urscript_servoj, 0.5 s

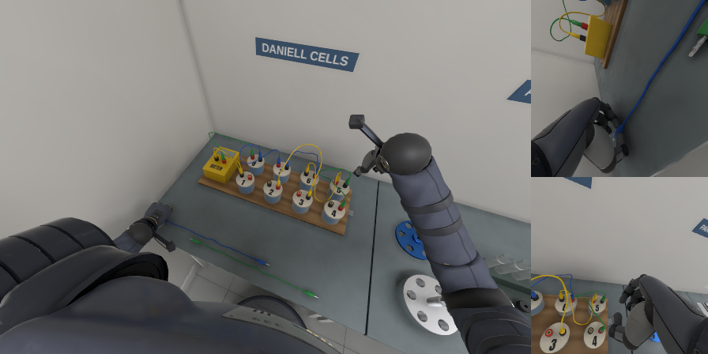R joints 40 20 -39 115 13 -106 72, 548 -101 317, 11 23 -97, 90 -43 0, 9, tips 18 30 107, 18 64 108, 6 44 74, -10 40 66, -21 39 60. L joints -37 32 13 95 -7 -26 12, 295 548 0, 2 54 -84, -100 3 -1, 2, tips 18 -34 106, 18 -59 107, 7 -44 68, -10 -40 60, -21 -39 55. Torso joints 900. Base. Camera 119 26 753, 56 21 -80, 35 -94 0
servoj([0.7043, 0.3441, -0.6825, 2.0154, 0.2297, -1.8460, 1.2639]) # right
rq_move(231) # right
set_thumb([0.018, 0.030, 0.107]) # right
set_index([0.018, 0.064, 0.108]) # right
set_middle([0.006, 0.044, 0.074]) # right
set_ring([-0.010, 0.040, 0.066]) # right
set_little([-0.021, 0.039, 0.060]) # right
servoj([-0.6504, 0.5629, 0.2285, 1.6658, -0.1174, -0.4563, 0.2037]) # left
rq_move(250) # left
set_thumb([0.018, -0.034, 0.106]) # left
set_index([0.018, -0.059, 0.107]) # left
set_middle([0.007, -0.044, 0.068]) # left
set_ring([-0.010, -0.040, 0.060]) # left
set_little([-0.021, -0.039, 0.055]) # left
set_torso([0.900])
set_base([0.000, 0.000, 0.0000])

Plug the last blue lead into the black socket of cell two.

servoj([0.7001, 0.3257, -0.6928, 2.0026, 0.2139, -1.8319, 1.2750]) # right
rq_move(232) # right
set_thumb([0.018, 0.031, 0.106]) # right
servoj([-0.6639, 0.5779, 0.2277, 1.7676, -0.0908, -0.5502, 0.2008]) # left
rq_move(255) # left
set_thumb([0.019, -0.038, 0.104]) # left
set_index([0.019, -0.053, 0.105]) # left
set_middle([0.007, -0.045, 0.063]) # left
set_ring([-0.010, -0.041, 0.057]) # left
set_little([-0.021, -0.041, 0.051]) # left
set_base([0.000, 0.000, -0.0003])
